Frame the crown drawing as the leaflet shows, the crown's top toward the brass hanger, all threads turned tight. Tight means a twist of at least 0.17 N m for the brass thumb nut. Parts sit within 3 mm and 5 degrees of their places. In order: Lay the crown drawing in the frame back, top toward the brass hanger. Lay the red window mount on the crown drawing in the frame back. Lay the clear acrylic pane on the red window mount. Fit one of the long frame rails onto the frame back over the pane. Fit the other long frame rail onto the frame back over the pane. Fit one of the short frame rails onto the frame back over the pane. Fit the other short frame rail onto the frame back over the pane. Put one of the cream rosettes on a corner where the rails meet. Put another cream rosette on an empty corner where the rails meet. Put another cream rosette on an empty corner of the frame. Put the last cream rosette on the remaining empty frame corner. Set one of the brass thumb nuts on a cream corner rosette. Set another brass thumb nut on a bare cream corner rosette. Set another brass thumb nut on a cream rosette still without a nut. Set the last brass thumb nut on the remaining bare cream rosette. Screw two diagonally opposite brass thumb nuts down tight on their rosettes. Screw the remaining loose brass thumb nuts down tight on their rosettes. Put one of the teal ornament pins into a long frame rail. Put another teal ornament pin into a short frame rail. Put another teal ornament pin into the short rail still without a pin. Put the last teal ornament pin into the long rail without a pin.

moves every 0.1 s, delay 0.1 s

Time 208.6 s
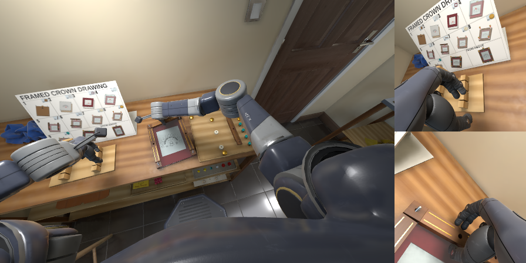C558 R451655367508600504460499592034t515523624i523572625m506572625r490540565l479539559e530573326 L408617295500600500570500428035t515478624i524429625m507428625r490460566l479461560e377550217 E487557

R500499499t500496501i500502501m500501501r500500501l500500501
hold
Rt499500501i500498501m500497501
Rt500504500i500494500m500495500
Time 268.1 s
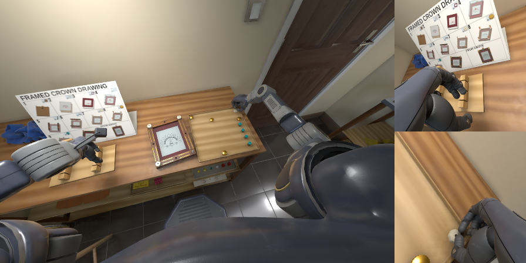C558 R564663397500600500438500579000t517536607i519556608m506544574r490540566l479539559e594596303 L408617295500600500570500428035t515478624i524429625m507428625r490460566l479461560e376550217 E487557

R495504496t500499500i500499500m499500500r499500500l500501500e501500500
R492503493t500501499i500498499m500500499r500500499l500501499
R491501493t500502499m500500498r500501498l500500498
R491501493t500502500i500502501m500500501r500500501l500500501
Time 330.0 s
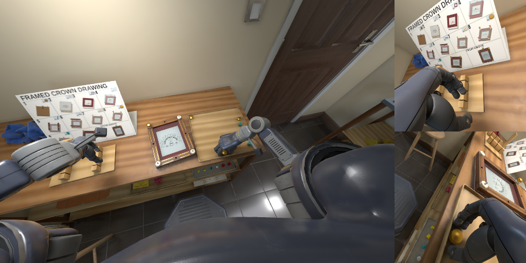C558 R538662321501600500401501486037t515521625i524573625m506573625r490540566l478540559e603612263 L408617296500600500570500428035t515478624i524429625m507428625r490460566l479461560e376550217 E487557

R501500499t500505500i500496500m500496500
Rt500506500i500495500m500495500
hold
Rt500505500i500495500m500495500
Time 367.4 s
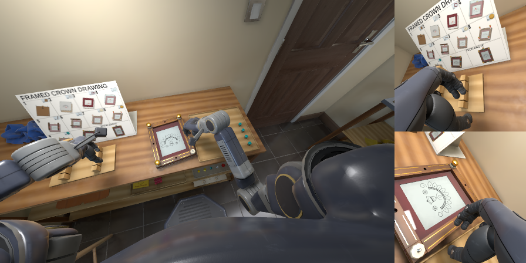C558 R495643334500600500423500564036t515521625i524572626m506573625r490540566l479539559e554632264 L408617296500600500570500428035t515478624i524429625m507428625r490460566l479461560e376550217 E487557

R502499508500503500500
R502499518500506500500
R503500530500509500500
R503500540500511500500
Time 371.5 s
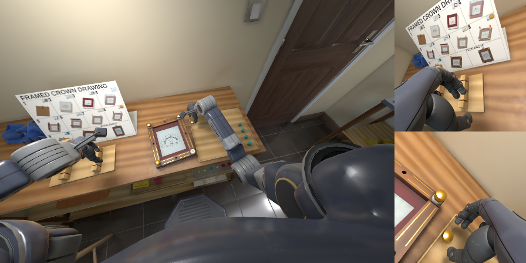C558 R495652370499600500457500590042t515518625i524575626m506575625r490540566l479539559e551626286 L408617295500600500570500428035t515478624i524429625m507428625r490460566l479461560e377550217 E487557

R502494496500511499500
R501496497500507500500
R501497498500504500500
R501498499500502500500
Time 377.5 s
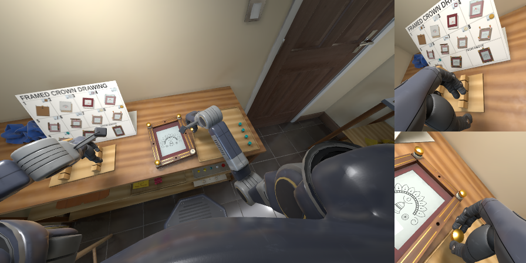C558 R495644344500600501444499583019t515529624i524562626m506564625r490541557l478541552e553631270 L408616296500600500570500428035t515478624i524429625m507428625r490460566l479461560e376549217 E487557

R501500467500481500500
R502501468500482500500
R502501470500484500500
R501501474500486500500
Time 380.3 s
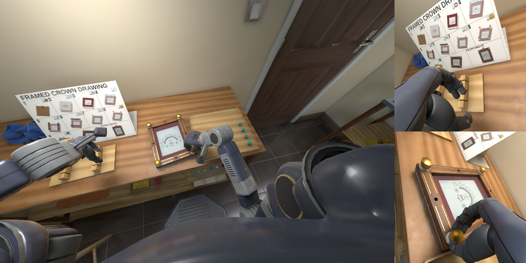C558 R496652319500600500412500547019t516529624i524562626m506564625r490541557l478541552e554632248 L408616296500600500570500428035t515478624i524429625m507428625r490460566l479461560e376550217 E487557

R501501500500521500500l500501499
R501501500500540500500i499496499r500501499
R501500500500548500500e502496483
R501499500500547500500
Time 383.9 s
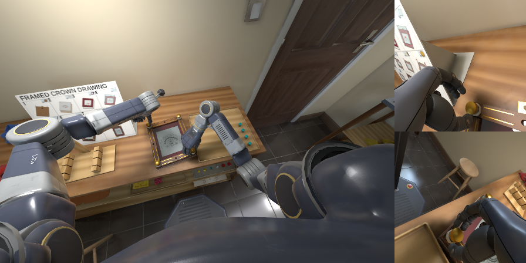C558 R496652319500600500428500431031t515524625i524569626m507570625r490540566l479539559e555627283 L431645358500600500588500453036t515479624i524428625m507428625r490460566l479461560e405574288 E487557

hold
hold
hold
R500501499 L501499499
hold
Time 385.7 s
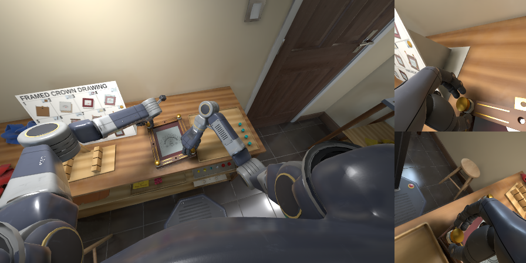C558 R496653319500600500428500430031t515524625i524569626m507570625r490540566l479539559e555627283 L431653358500600500589500454036t515479624i524428625m507428625r490460566l479461560e406578288 E487557

Rt500505500i500494500m500496500 Lt500496500i500504500m500505500
Rt500505500i500494500m500496501 Lt500497501i500503501m500505500
Rt500500499i500494500m500496501 Lt500497500i500504500m500505500
Rt500499500i500499500m500495500 Lt500496500i500504500m500505500
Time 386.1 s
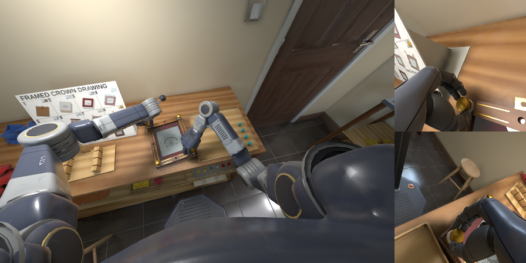C558 R496653319500600500428500430021t515528625i524563626m507566625r490540566l479539559e555627283 L431653358500600500589500454027t515474624i524432625m507433625r490460566l479461560e406578288 E487557

Rm500494499 Lt500495500i500506500m500505500
Rt500502500i499496499m500498499 Lt500498500m500503500
Rt500507498i499493498m500497498r500500499 Lt500501500i500505500m500500499
Rt501510498i499492498m499496498r500500497l500500498 Lt500497499i500501499m500503499
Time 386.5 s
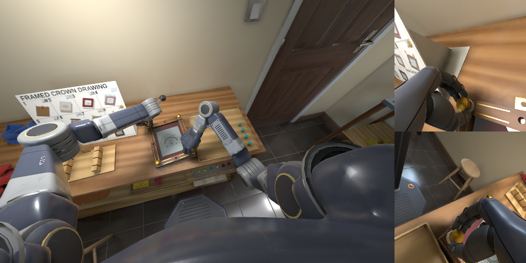C558 R496653319500600500428500430020t515527625i524563626m507562626r490540566l479539559e555627283 L431653358500600500589500454020t515472625i524436626m507437626r490460566l479461560e406578288 E487557

Ri499494498 Lt501491498i499502499m499505498r500499499l500500499
Rt501508498r500500497l501500497 L501499499t501487497i499503498m499506498r500500497l500500497
Rr500500497 Lt501490498i499503499m500505498l501500497
Rt501508498i499493498m500495498l501501497 Li500504499r500500497
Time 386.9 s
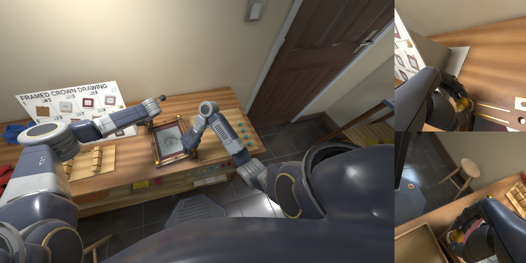C558 R496653319500600500428500430018t515529624i524561626m506562625r490540563l479539557e555627283 L431653358500600500589500454018t515471624i523437625m506438625r490460564l478460558e406578288 E487557

Rr500500497 Lt500492498r500500497l501499498
Rt501509498r500500497l500500498 Lr500500497l500500498
Rl500500498
Rr500501497l500500498 Lt500491498i499504499r500500497l500500498
Ll500499498
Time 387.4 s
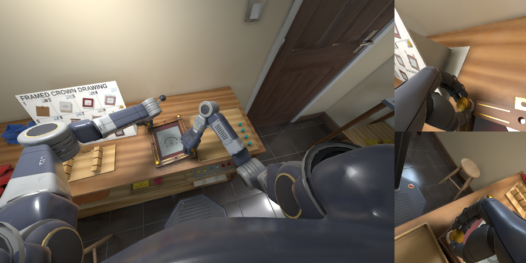C558 R496653319500600500428500430017t515529624i525561626m506562625r490540559l479539553e555627283 L431653358500600500589500454018t515471624i524438625m507438625r491460560l479460555e406578288 E487557

L501499499500513500500t500490497r500499497l500499498
Ri498493498r499501499l500501499 L500499500500535500500l500499498e475491483
L500499499500550500500
Rt501510497i498492498r500501499 L500499499500555500500t501489497r499499499e467482473
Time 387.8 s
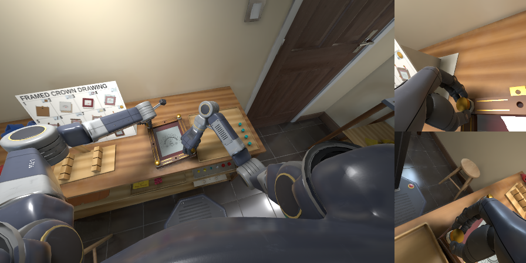C558 R496653319500600500428500430017t515529624i525561626m506562625r490541557l479540552e555627283 L431653358500600500568500427018t515471624i524438625m507438625r491459557l478459552e401576284 E487557

Rr500502499l500501499 L501499499501551500500t501488497i499505499m499506498l500499499
L501499499501541500500r499499499e484481486
L501500498500534499500r500499499e494473499
L501500498500531499500t500489497i499506498r500498499
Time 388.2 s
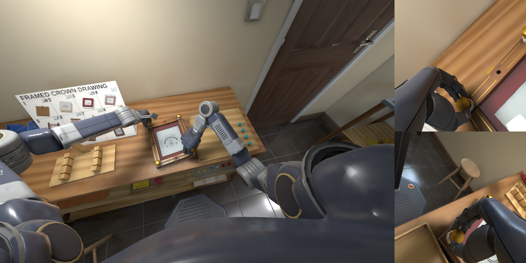C558 R496653319500600500428500430017t515529624i524561626m506562625r490543556l478541551e556627283 L432653358500600500506500400018t515470624i524437626m506438625r490459556l478458551e391569275 E487557

Rt501511497 L501499499500527500500
Ri498492497m500495498 L500499499500522500500
L500499500500520500500
L501499499500521500500t499490498e493536484
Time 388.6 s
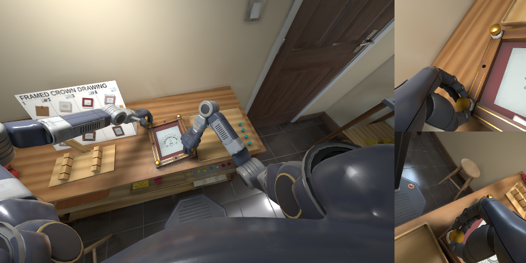C558 R496652319500600500428500430017t515529624i524561626m506562625r490543556l478541551e555627283 L431653358500600500468500405018t516470624i524437625m506438625r490457556l478458551e390560276 E487557

L501499499501521500500t499489497e496543484
L500499499501524500500t499490497i499505498m500505498e503544489
L500499499500531501500t499492498i500504499m500504499e512545496
L500499499500536501500e520538506
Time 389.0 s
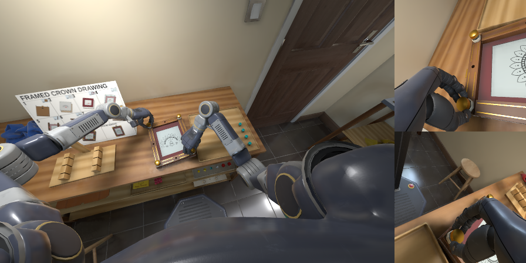C558 R496653319500600500428500430017t515529624i524561626m506562625r490543556l478541551e555627283 L431653358500600500438500421018t515470624i524437625m506438626r490457556l478458551e389576270 E487557

L500499499500540500500t499491498i499505499m500505498
L500500499500544500500i499506498
R501499499500505500500 L501499499501538500500t499494498i499504498m500504498
R501499499500521500500 L501499499501504501500t500498500i500501500m500501500
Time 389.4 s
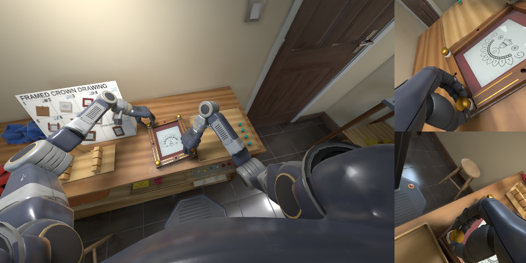C558 R496653319500600500428500431017t515529624i524561626m506562625r490543556l478541551e555627283 L431653358501600500405501470018t515470624i524437625m506438626r490457556l478458551e399586277 E487557

R500499499500538501500 L500499499500471501500t500501500i500498501m500499501e478503475
R500499499500542500500 L499498498500459500500t500502500i500497501m500497501
R500499499500539500500 L500499498500461500500t501503500i500496500m500496500
R500499500500537500500 L500500499500463500500e483490483
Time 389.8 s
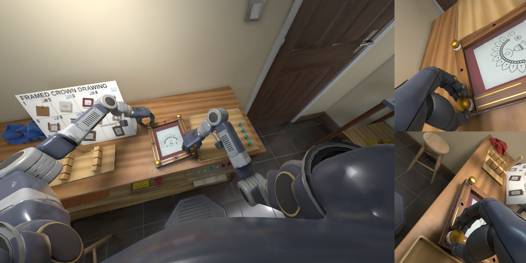C558 R496653319500600500403500476017t514529624i524560626m506562625r490543556l478541551e556631270 L431653358500600500422500438022t515472624i524435626m506435627r490457556l478458551e394586272 E487557

R501499500501535500500 L501500499500465500500
R501499499501533500500t502510498i499493498m500496499 L502499499500467500500m500498500r500501502l500501501e493494493
R501499499500531501500 L502499499500468499500r500502506l501502505e500511492
R501499499500532501500 L502499499500467499500t500499500m500499499r500501504l500501503e507526491
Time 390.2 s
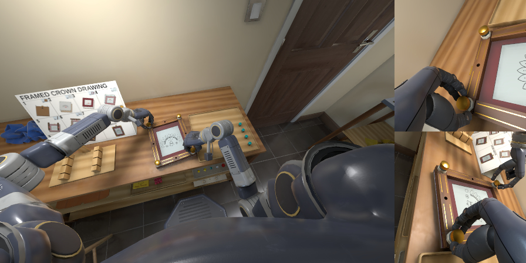C558 R496653319500600500404500528018t514529624i524560626m506562625r490543556l478541551e554632254 L431653358500600500462500407027t515474625i524432626m506433626r490458557l478458551e389582266 E487557

R501499499500536500500m500495498 L501499499500463500500m500500499r500503504l501502506e514532494
R501499499500539500500 L500499500500460501500r500502504e522537499
R501499499500542500500t503511497i498492497 L500499501500457501500
R500499499500544500500 L500500500500455501500l500500502
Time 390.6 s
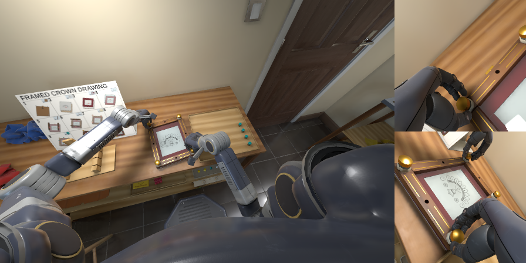C558 R496653319500600500433500574017t514529624i525560626m507562626r490543556l478541551e554631242 L432653358501600500517500401026t516473625i524432626m506433625r490461563l479461558e394595263 E487557

R500500498500545500500e503501509 L500500499500453501500t499495500i500506500m500504500r500499503
R500500498500546500500 L500500499499453501500m500505500r500499502l500500501
R500499498499546500500 L500500499499453500500t500499500i499507500m500505500
R500499499500523499500t502505499i499496499m500497499 L501500499500477501500i499507500m500505500e518499517
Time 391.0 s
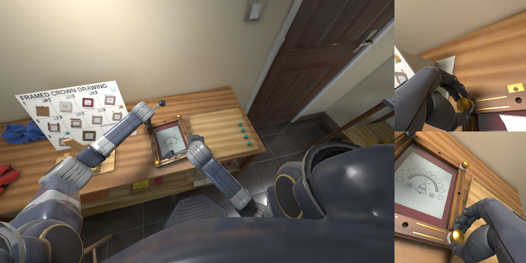C558 R496653319499600500494500600017t514529624i524560626m507562626r490543556l478541551e556631245 L431652358501600500576500434020t514472625i524437626m506436625r490460566l478461559e406602272 E487557

R501499499500486499500t500499500i500499500m500501500 L501500498500515501500i500502500m500505500
R501499498499461499500t500499500i500502500m500503500 L500500497499539500500t501493499i500502499m500501499e473497476
R501499498500454499500t499498500i500503500m500504500 L500500497499546500500t501488497i499503498m500502498r500500498l500500498
R501500499501454500500t499497500i500503500m500504500 L501500498500547500500t500485496i498507497m500503497r500500497l501500497e472491476
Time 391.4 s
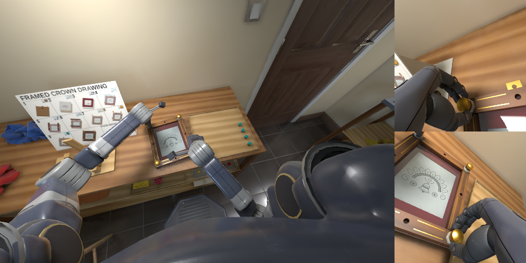C558 R496653319500600499471501596021t514527624i525563626m507564626r490543556l478541551e555631244 L431653358500600500558500418019t516472625i524438626m506438626r490460566l479461559e405602271 E487557

R501500500501455501500t500498500 L501500499500545500500t499487496i498509497m500505498
R501500500500457500500t500500499i500501500 L501500499500543500500t499489497r500500497l501499497
R501500500500458500500t500501500i500503500m500501500r500499502l500499502 L500500499500541500500m500506498r500500497e482479496
R501500499500461500500t501501500r500498506l500498505 L500500499500538500500l500500498
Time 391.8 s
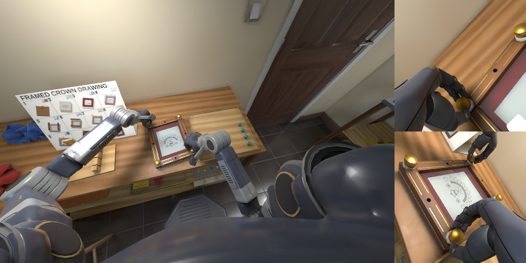C558 R496653319500600500418500558025t514526624i524565626m507567626r490543556l478541551e554631243 L432653358500600500495500400017t514469624i524438626m506437625r490460562l479460556e395597262 E487557

R501499499500464500500i499502500r500499505l500499504 L500500499500536500500r500500497l500500498e493483506
R501499499500465500500r500499503l501498503 L499499499500535499500
R501500499500464500500r500500502l501499504 L499499499500536500500r500499497l500499498
R500500499500462500500r500500502l501499504 L500499499500538500500
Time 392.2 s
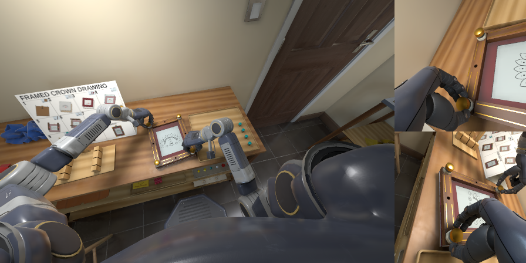C558 R496652319500600500400500506026t515526624i524567626m507568626r490541561l478539555e554632257 L431653358500600500445500417017t514470624i524438626m506437625r490460559l479460553e391590264 E487557

R500500499500461500500t500504500i500494499m500495499r500499505 L500500499500539500500
R500500499500459500500i500493499m500494499 L500500499499542500500t500489497r500499498l500499498e524491537
R501500499500456500500m500494500 L500499499500545500500
R501499500500478500500t500501500i500499500m499500500 L500499499500523500500t500495499i499504499m500503499r500499500l500500499
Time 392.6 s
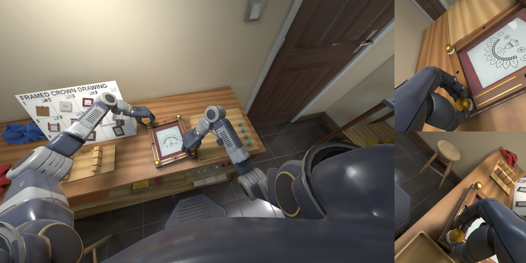C558 R496653319500600501415500448020t515528624i524564626m507564625r490540566l479539559e556630275 L431653358500600500407500463017t514470624i524438626m506437625r490459557l478459552e398589274 E487557

R501499500500516500500t500504499i499498499m500499499r500500499 L500499499500485500500t500501500i500499500m500499500r500501501l500501501
R501500498500539500500t501508498i499495498m500497498r500500497l500501498 L500499498500462501500t500501500i500498500m500498500e475508468
R501499498500543500500l501500497 L500499498500458500500t500503500i500497500m500497500
R500499499500540500500r500500497 L500500499500460500500t500503500i500497500m500497500
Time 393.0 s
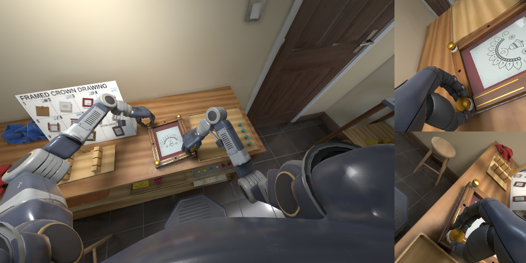C558 R496653319500600500408500462019t514530624i524563625m506564625r490540565l479539559e556630272 L431653358500600500413500450020t514471624i524436626m506436625r491459557l478460552e397589272 E487557

R500499500500539501500t503508498m499496499r500500497l501501498 L501500500500461500500
R501499500500538501500t503510497i499495499m499495498r500500497l501500498 L502499499500462500500e495508484
R501499499501538500500r500500497l500500498 L502498498500463499500i500498500r500500502l501500502e507524486
R500499499501538500500i499494499r500500497l500500498 L502499499501462500500i500499500l501502503e516532489
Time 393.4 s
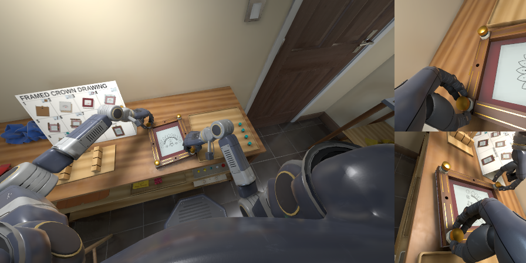C558 R496653319500600499404500526018t515530624i524563625m506563625r490540561l479539555e554632255 L431653358500600499461499408026t514474624i524433626m506433625r490460558l478460552e392591263 E487557

R500499500500540500500l500500498 L500500500500459501500t501500500r500499505l501501505
R500499500500542500500 L500499501500457500500r500500504
R500499500500544500500t501511497m500496499r500501498l500501498e499497482 L500499500500455500500i500501499
R500499499501545500500 L500500499500454501500r499500502l500500502
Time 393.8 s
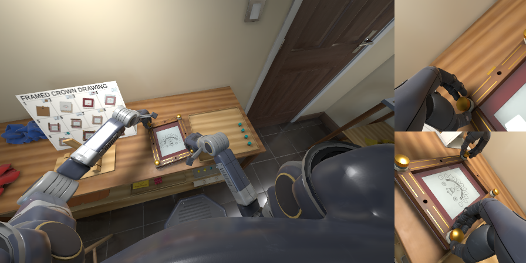C558 R496653319500600499430500571018t515530624i524563626m506562624r491540559l479539553e554631242 L431653358501600500513500401027t515474624i524432626m506433625r491459562l479461556e399603261 E487557

R500499499500546500500 L500500499500454501500t500495500i500507500m500505500r499500503l500500503e528506527
R500499500500547500500r499501499l500501499 L500501499499453501500i500505500l500500502
R501500500500545500500 L500500500499455501500t500495500i499505500m500505500
R501499500501530500500 L501500499499471501500t501500500i499501500m500505500
